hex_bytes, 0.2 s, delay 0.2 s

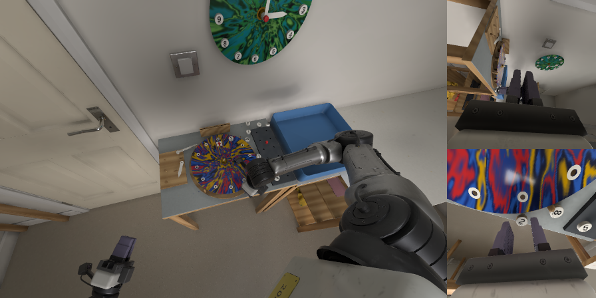R 116 652 196, 1 100 0, 72 0 69, 34. L -296 574 8, 21 -2 98, 0 -100 -2, 8. Base. Head -43 59. Camera 692, 0 86 51, 100 0 0

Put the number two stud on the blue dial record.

7FC7FF86A800800800A35800800800800800800E77800800800800800
